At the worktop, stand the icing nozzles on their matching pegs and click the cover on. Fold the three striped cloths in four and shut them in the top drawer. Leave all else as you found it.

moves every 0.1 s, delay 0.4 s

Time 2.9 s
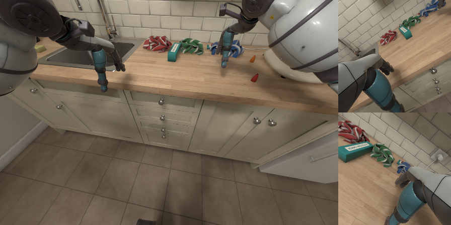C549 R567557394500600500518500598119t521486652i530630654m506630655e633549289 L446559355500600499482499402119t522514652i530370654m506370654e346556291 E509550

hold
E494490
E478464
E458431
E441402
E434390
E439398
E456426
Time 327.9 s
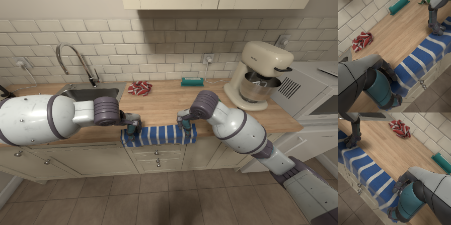C544 R522624348505598482470519593044t521526653i530590655m506590654e620615285 L455625342497598481483481403044t522474653i530410654m506410654e347546282 E495545

R498501516 L499502513500498500500
R498502520500498500500 L499502516
R498501522500498500500i499502500 L499502517499498500500
R499501522500498500500 L499502518i501496500
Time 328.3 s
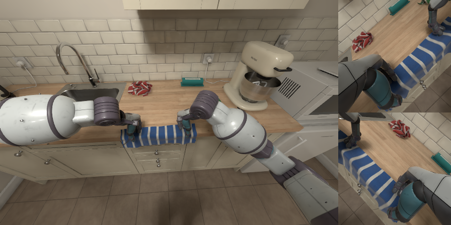C544 R522624348505598482470519593044t521526653i530590655m506591654e619615285 L456625342497598481483481403044t522474653i529411655m506410654e347546282 E495545

R498501521500498500500 L499502518500498501500
R498501521500498500500 L498502517500498501500i501495501e506497509
R498501522500498500500 L498501517500498500500i500495501
R498502522 L498501518500498500500
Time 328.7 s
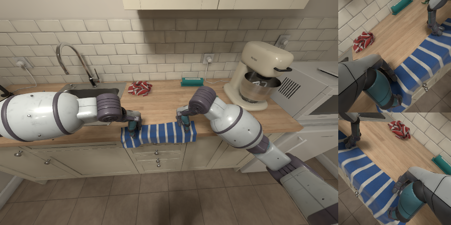C544 R522624356506598482467519593043t521526653i530589655m506590654e617614289 L455625347498598481485481403043t522474653i529412655m506410654e348547284 E495545

R498502522500498500500 L499502517500498500500
R498501521e496494511 L499502518500498500500
R499501521500498500500i500503500 L499502518500498501500
R499502522 L499502518500498501500
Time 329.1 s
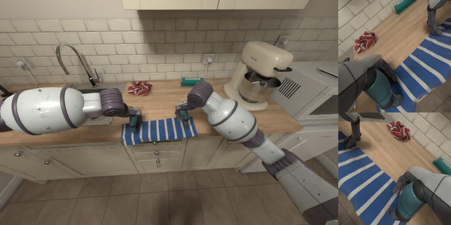C544 R521624366506598482464519591044t521526653i529590654m506590654e614612294 L455625355498598481488481403044t522474653i530410655m506410654e351546288 E495545

R498502522501498500500 L499502517500498500500i500496501
R498501522i501503501 L499502517499498500500e506498508
R498501520500498500500m501500500 L499502516499498500500e507497509
R498502518 L499502515500498500500
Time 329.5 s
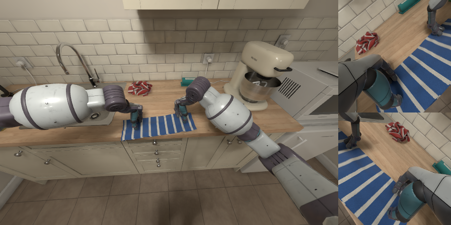C544 R521624374507598482462519590044t521526653i529590654m506590654e611610298 L455625362498598482491481402044t522474653i530410655m506410654e353546291 E495545

R499502514500499500500 L499503512i500496500
R500502511 L499502508500499501500i500496500
R500502506m499500500 L499502505
hold
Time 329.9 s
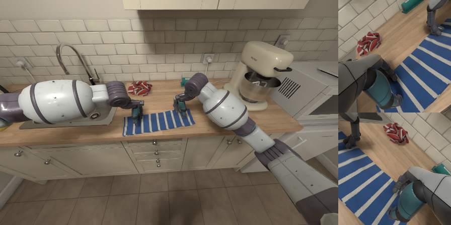C544 R520624382507598482460519589044t521526653i530591655m506590654e609609302 L455625368499598481493481402044t522474653i530409655m506410654e355546294 E495545

Ri499503500
Li500498500
hold
R500499500i500502501 L500500500
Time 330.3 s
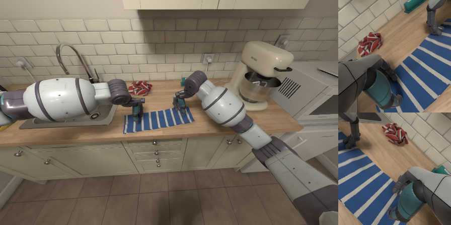C544 R520624387507598482459519589044t521526653i530590655m506590654e607608304 L455625372499598481495481402045t522474653i530409655m506410654e356546295 E495545

R500495500 L500496500
R500490500 L500490501i500499500
R500485500i500499500 L500485500i500501500
R502482499504500501500i500498499 L499482499502503499500i500502500
R504481498508502503500 L498480499505506499500i500502500
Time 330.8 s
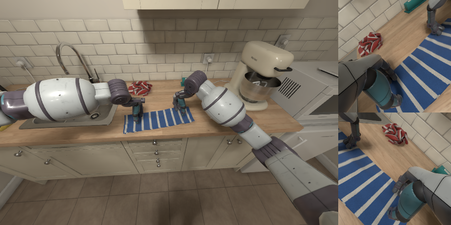C544 R520623387507598483459519589045t521526653i530592655m505590654e607607304 L455624372499598481495481402045t522474653i530407655m506410654e356546295 E495545

R510481495511503505500 L494478497507508498500i500502500e486491483
R517479494514503506500 L491477496509510498500e482489477
R524477493515503506500 L486476495509511498500e479491471
R529476493514504506500 L484475495509511498500
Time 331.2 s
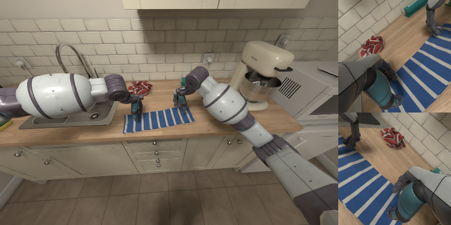C544 R521616386505599488459513590044t521526653i530591655m505590654e609606303 L454617372499599485490485402045t522474653i530409655m506410654e354543292 E495545

R531477493513504505500 L482476495508510498500
R531479493512503505500 L481478495507509498500
R526483494509502504500 L484481496506507498500
R520488495507502503500 L488486498504505499500
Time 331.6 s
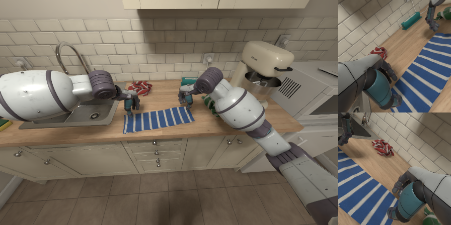C544 R529606385497600509464491593044t521526653i530591654m505590654e621607293 L449607371500600498475498403044t522474653i530410655m506410654e346539282 E495545

R512494498 L493493499502503499500
hold
hold
hold
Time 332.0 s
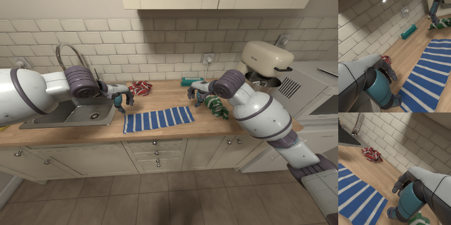C544 R540598382492597524468475591044t521526653i530591654m505590654e632605282 L442598370503600507465508407044t522474653i530410655m506410654e340538271 E495545

L500500500
B493500500
B481500500
B466500500
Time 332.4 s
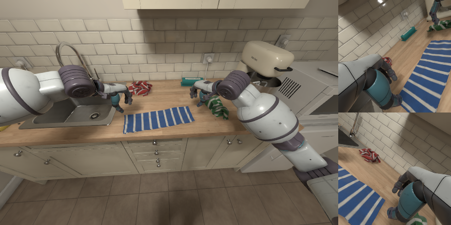C544 R541598382492597524468474591044t521526653i530591654m505590654e633605280 L442598369504600508464508407044t522474653i530410655m506410654e339538269 E495545

B453500500
B444500500
B439500500
B439500500
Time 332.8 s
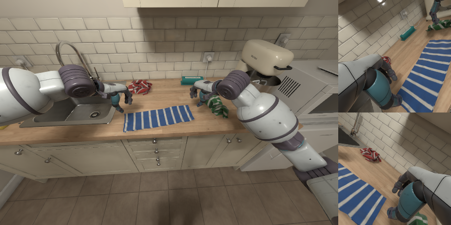C545 R541598382492597524468475592044t521526653i530591654m505590654e633605278 L442599369504600507464507407044t522474653i530410655m506410654e340538268 E495545

B442500499
B450500499
B460500500
B474500500
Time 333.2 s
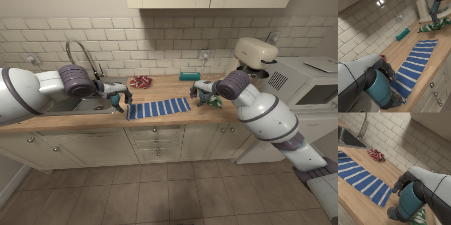C544 R541597382492597524468474591044t521526653i530591654m505590654e633605284 L442598370504600508464508407044t522474653i530410655m506410654e339538274 E495545

B489500500
hold
hold
hold
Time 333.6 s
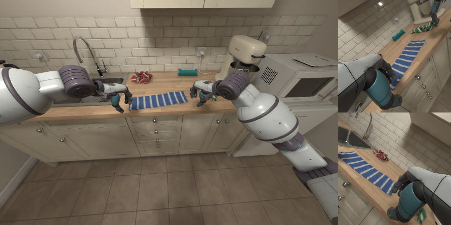C544 R541597383492597525468474591044t521526653i530591654m505590654e633605283 L442597370504600508464509407044t522474653i530410655m506410654e339538273 E495545

hold
hold
hold
hold
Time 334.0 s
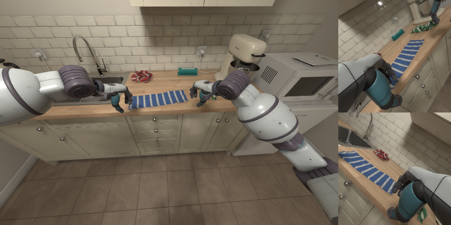C545 R541598382492597524468475591044t521526653i530591654m505590654e633605279 L442598369504600507464508407044t522474653i530410655m506410654e339538269 E495545

hold
hold
hold
R496505495503498498500t500496500i500503500m500504500
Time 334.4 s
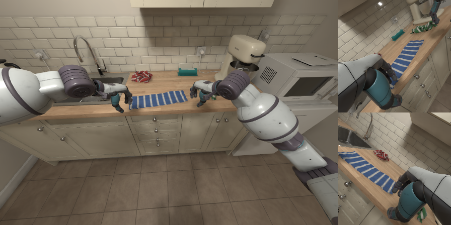C544 R541598382492597524468474591044t521526653i530591654m505590654e633605281 L442598370504600508464508407044t522474653i530410655m506410654e339538270 E495545

R490511490505496495500t500493500i500507500m500507500
R484518486508494493500i500506500
R481520484510492491500
R480523484511491491500
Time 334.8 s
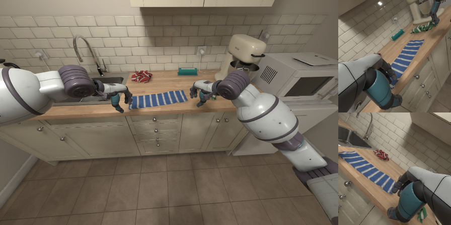C544 R541598382493596526467473591045t521525653i530591654m505591654e633605280 L442598370504600508464508407044t522474653i530410655m506410654e339538270 E495545

R480523485511491491500
R479523486511491491500
R479523488511491490500
R478523489511491490500
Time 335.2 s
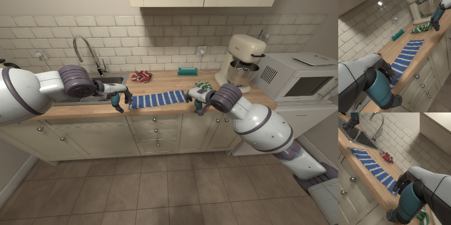C544 R534606376501593538454467583057t521519653i530597654m505597654e633609275 L442598370504600507464508407044t522474653i530410655m506410654e339538270 E495545

R478523490511492491500
R478522491511492491500
R479523492511491491500
R479523493511491490500
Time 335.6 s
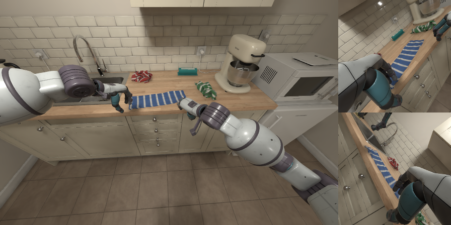C544 R526614372508586551441463572057t521519653i530597654m505597654e631613271 L442598370504600507464508407044t522474653i530410655m506410654e339538270 E495545

R478523493511491490500
R477522494511491491500
R478522496511491491500e493508495
R478522496511491491500e493507497
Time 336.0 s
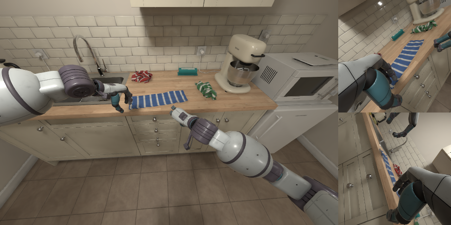C544 R516625369513574566426463556057t521519653i530597654m505597654e627620267 L442598370504600507464508407044t522474653i530410655m506410654e339538270 E495545

R478522497511491491500
R478522498511491491500
R478521500511491490500
R477521502511491490500
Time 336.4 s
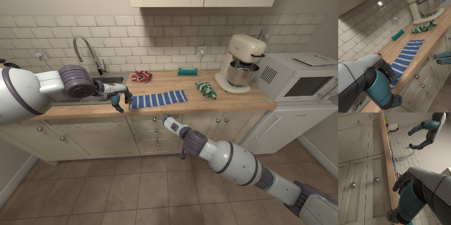C544 R508632368514562578416466542057t521519653i530597654m505597654e624624265 L442598370504600507464508407044t522474653i530410655m506410654e339538270 E495545

R477520505511491491500
R476521507511491491500
R476521508511491491500
R476520510511491491500
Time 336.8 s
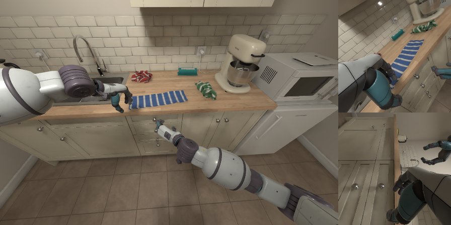C544 R497642368511545589406475524057t521519653i530597654m505597654e618628264 L442598370504600507464508407044t522474653i530410655m506410654e339538270 E495545

R476520511511491491500
R478518511510492491500e485503513
R481516511508493492500e487501513
R485512509506494494500e489501510
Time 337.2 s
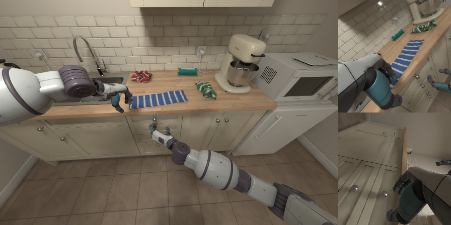C544 R487649372505530595402484510057t521519653i530597654m505597654e613631266 L442598370504600507464508407044t522474653i530410655m506410654e339538270 E495545

R489509506505495496500
R494505503
R498501501500499499500
hold
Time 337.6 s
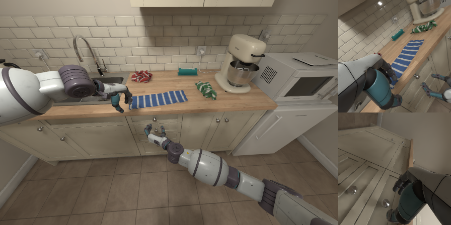C544 R478656377497516599400498497057t521519653i530597654m505597654e605634270 L442598370504600507464508407044t522474653i530410655m506410654e339538270 E495545

R500500500500500500500
hold
R500500500
hold
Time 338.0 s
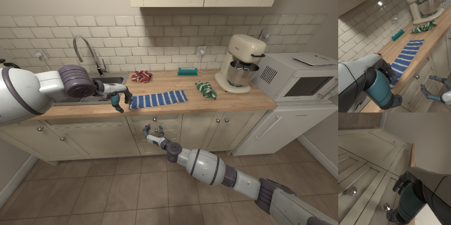C544 R476657378495514599400500495057t521519653i530597654m505597654e604634272 L442598370504600507464508407044t522474653i530410655m506410654e339538270 E495545

hold
hold
R500499501
hold
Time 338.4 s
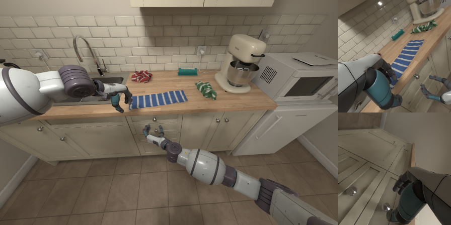C544 R476657378495514599400500495057t521519653i530597654m505597654e604634271 L442598370504600507464508407044t522474653i530410655m506410654e339538270 E495545

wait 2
R500501504
R500502509
R499502515
R499502518
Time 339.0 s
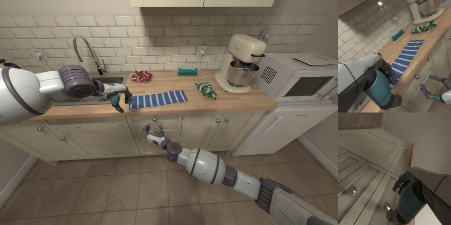C544 R476657378495514599400500495057t521519653i530597654m505597654e604634271 L442598370504600507464508407044t522474653i530410655m506410654e339538270 E495545

R498502519
R499503519
R499502519
R499502519
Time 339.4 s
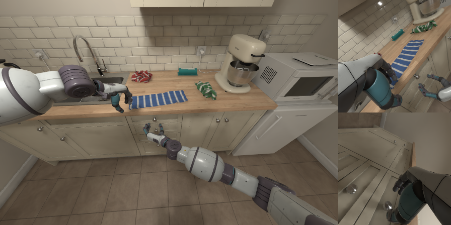C544 R476658383495514599400500495057t521519653i530597654m505597654e602634273 L442598370504600507464508407044t522474653i530410655m506410654e339538270 E495545

R498502518
R499502516
R499501512
R499501508
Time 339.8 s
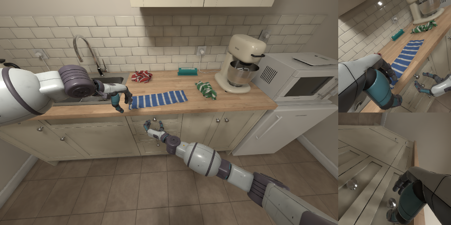C544 R475659392495514599400500495057t521519653i530597654m505597654e598633278 L442598370504600507464508407044t522474653i530410655m506410654e339538270 E495545

R500501504
hold
hold
Rt500506500i500497500m500497500
